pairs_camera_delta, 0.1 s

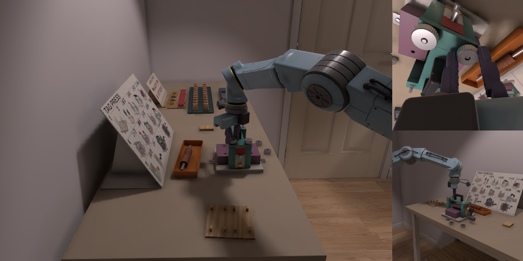R 125 22 940, 2 92 40, -78 27 -57, 24. Base. Camera 529, -3 -91 -41

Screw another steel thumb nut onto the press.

position x=+1 y=+1 z=+0 rotation rx=-0.1 ry=-0.3 rz=-0.4 grip=+15 | base forward=+0 left=+0 turn_left=+0.0
